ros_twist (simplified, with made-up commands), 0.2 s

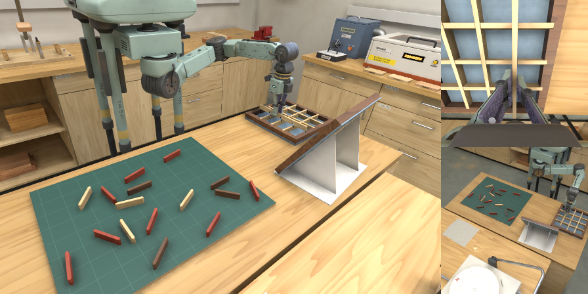R 484 405 60, 0 1 -100, 3 -100 -1, 7. Base. Camera 1146 -441 548, -65 53 -55, 61 79 4

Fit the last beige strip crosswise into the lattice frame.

twist: {linear: {x: 0.001, y: -0.002, z: -0.016}, angular: {x: -0.03, y: -0.03, z: 0.00}}
gripper: {position: 0.000}
cmd_vel: {linear: {x: 0.000, y: 0.000}, angular: {z: 0.00}}
